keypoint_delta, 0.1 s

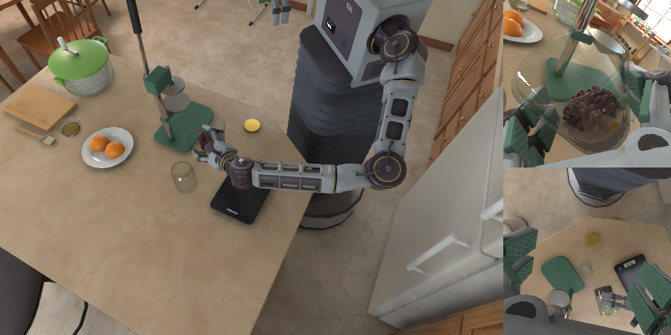R 65 597 949, 0 100 0, 32 0 -95, 112. L -163 908 686, -59 30 75, 41 -68 60, 84. Camera 1056, 0 84 54, 100 0 0

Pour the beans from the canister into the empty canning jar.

R500500500501500500501500500 L486499507486508488506491507
